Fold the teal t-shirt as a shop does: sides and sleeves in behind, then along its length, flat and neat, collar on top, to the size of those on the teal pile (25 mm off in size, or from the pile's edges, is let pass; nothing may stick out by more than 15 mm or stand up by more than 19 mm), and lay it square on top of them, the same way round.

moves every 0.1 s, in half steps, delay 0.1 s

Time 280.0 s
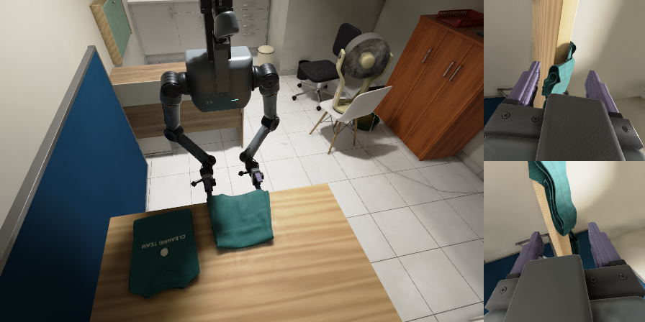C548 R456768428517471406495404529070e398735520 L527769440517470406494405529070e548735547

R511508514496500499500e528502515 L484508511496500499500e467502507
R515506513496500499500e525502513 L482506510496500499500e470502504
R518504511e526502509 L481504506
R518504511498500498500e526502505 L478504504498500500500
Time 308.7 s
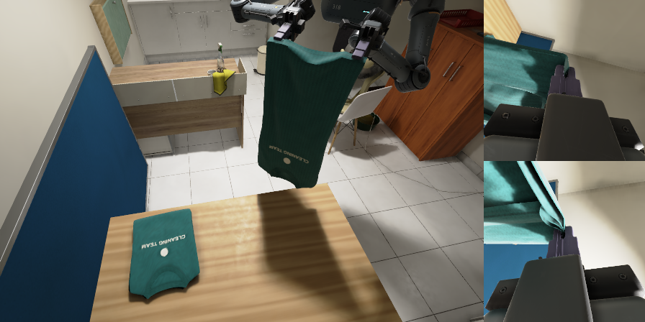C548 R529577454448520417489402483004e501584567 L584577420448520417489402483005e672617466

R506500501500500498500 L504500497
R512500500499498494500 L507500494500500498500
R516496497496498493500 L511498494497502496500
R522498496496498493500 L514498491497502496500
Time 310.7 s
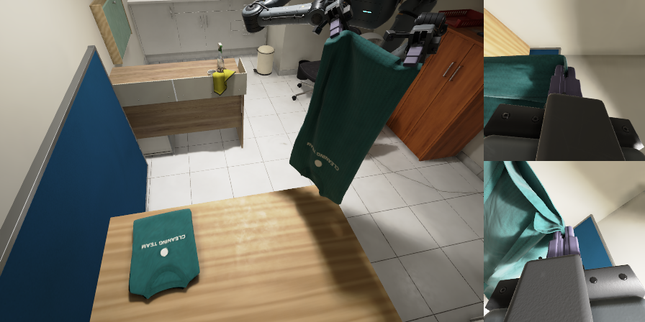C548 R577571446475521405434425500004e515586541 L611572397444520420466406500005e648629499

R559492488497494474500 L529492472494504489500e474464454
R557490488496494472500 L529492472494506489500e491466445
R559492488498494470500 L530492469491506487500e510472439
R557490488498494470500 L528490468491508487500e530480437
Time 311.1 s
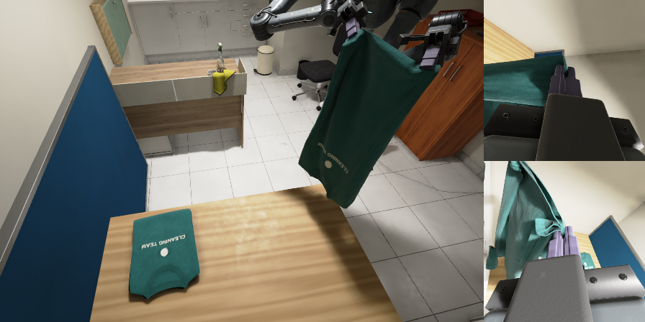C548 R590569444485523404420440499004e524592535 L618570391443520421458409507005e642621489

R559492488498492470500 L530490467491506487500e551486439
R556490486496492472500 L530490467489506488500e563492446
R559492488496494472500 L528490468489508486500e569494449
R556490486498494472500 L526490468491508486500e572492455
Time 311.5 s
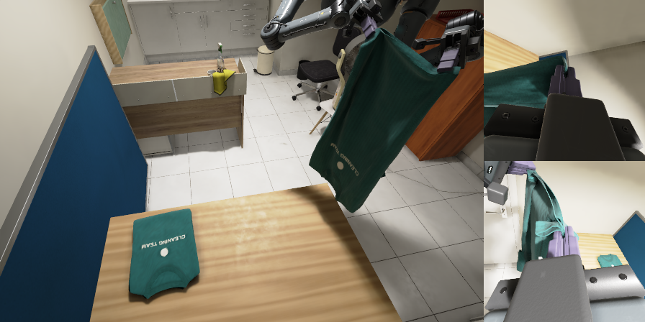C548 R603568441495524403409460495004e536600530 L625568383441520422450415516005e652618476

R554490487498494472500 L526490468491506487500e572492461
R551494490499494474500 L525492470492506489500e569492470
R545492489498494478500 L519490474492504491500e564492475
R537494490498496480500 L518490478492504491500e557492480
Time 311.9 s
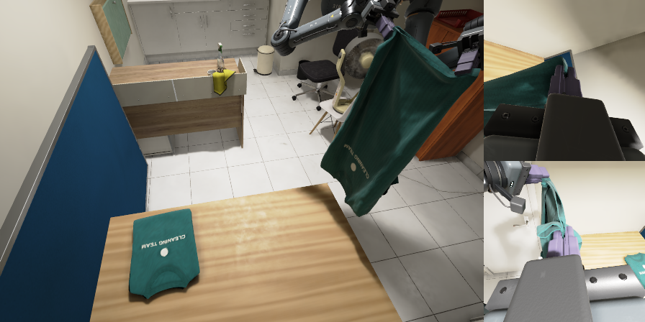C548 R614566437504523403403479491004e548605527 L630566377439521424444421523005e667616467

R529494494497496484500 L515496483494504493500e546492486
R522494496498498490500 L511496485495502495500e535494491
R516496497500498492500 L506498491e527496494
R510498498499498494500 L505498493497500496500e524496495
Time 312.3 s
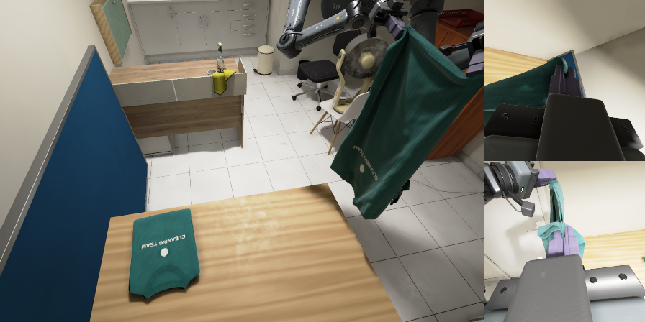C548 R620565436508521403401489489004e556608526 L633565373438521424441424528005e678615463

R506500501
hold
hold
L500498500500500500500
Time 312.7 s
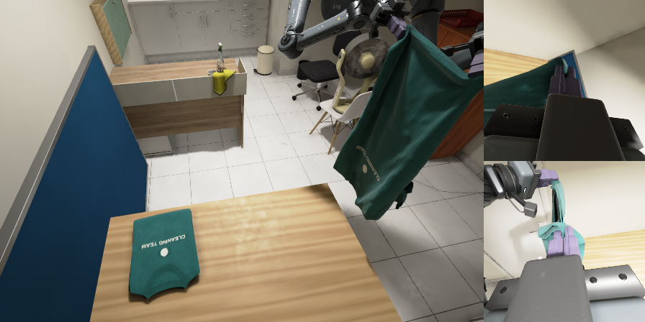C548 R621565435509520403401491489004e557609526 L633565372438521424440425528005e681614462

hold
hold
L502500498
hold
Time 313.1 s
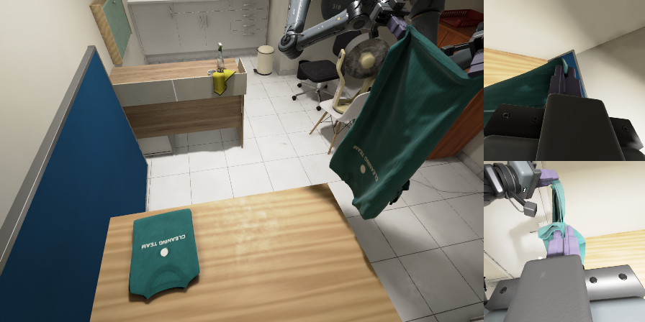C548 R621565435509520403401491489004e557609526 L633564373438521425440425528005e681614462

R500504500 L500506498
R500516500e498516498 L500518500e500520502
R498534502e500534498 L500534500e500536500
R498546502e498544500 L500546500e500546502
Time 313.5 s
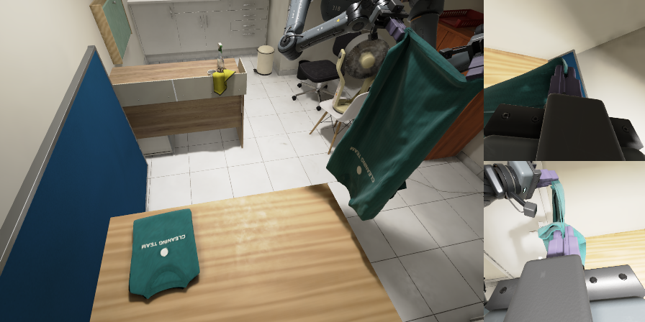C548 R621568435509521403401491489004e557610526 L633568372438521425440425528005e681616463

R500552502e493542504 L500552498e500550508
R500546500e494540501 L500546498e501546506
R500540502e498540500 L500542500e500542502
R500536500e502540498 L500536498e500540498
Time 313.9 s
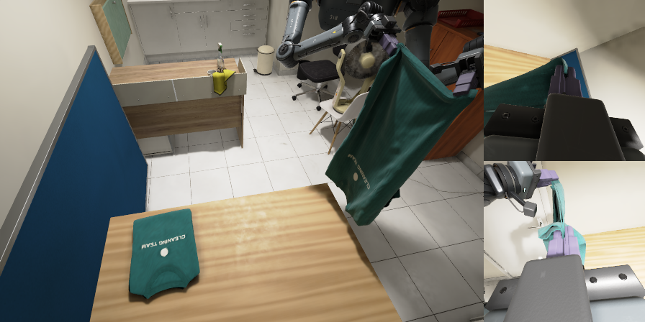C548 R621578435509520403401491489004e556620527 L633578372438521425440425528005e681626463

R500542502e500542500 L500542498e500542500
R500542500e500540500 L500542500e500542502
R500536502e500538498 L500536500e500538498
R500522502e505534495 L500524498e498530490
